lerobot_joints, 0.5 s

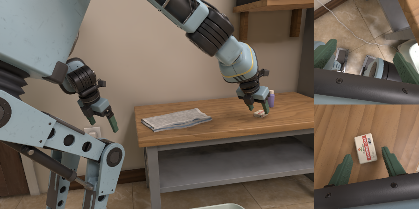R joints 68 38 -48 49 38 -31 29, 639 -474 496, 56 -13 -82, -23 -97 0, 57. L joints 53 3 -105 99 -1 -102 107, 182 -39 500, 36 9 -93, 7 -100 -7, 110. Torso joints 300. Camera -341 -722 822, 75 60 -29, 61 -79 -6
{"right_j1.pos": 67.5, "right_j2.pos": 37.6, "right_j3.pos": -48.0, "right_j4.pos": 49.5, "right_j5.pos": 38.3, "right_j6.pos": -31.3, "right_j7.pos": 29.3, "right_grip.pos": 52, "left_j1.pos": 53.3, "left_j2.pos": 2.8, "left_j3.pos": -105.3, "left_j4.pos": 99.0, "left_j5.pos": -1.3, "left_j6.pos": -101.9, "left_j7.pos": 107.3, "left_grip.pos": 100, "t1.pos": 299.7}

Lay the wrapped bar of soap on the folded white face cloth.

{"right_j1.pos": 73.7, "right_j2.pos": 29.3, "right_j3.pos": -49.7, "right_j4.pos": 28.6, "right_j5.pos": 51.8, "right_j6.pos": -21.4, "right_j7.pos": 11.4, "right_grip.pos": 42, "left_j1.pos": 53.3, "left_j2.pos": 2.8, "left_j3.pos": -105.3, "left_j4.pos": 99.0, "left_j5.pos": -1.2, "left_j6.pos": -101.8, "left_j7.pos": 107.3, "left_grip.pos": 100, "t1.pos": 299.7}
